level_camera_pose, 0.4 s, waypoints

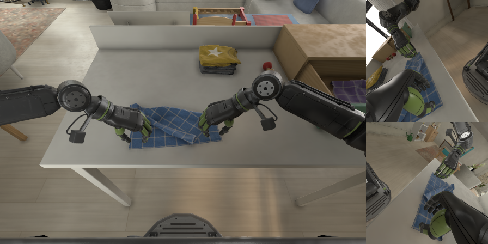R 107 489 311, -1 100 1, -100 -1 -4, 33, tips 15 23 124, 21 71 125, 4 72 125, -12 72 122, -27 74 109. L -153 488 285, 0 100 0, -99 0 -10, 35, tips 15 -22 124, 21 -72 126, 4 -72 126, -12 -72 121, -27 -74 109. Base. Head 0 54. Camera 1377, 0 81 59, 100 0 0
R527622328499600501400499496033t500500500i500500500m500500500r500500500l500500500 L462622321500600500401500490035t500500500i500500500m500500500r500500500l500500500 B500500500 E500500

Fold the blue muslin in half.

R527628328499600501400499497034i500501500 L462628322500600500401500489035 B500501500
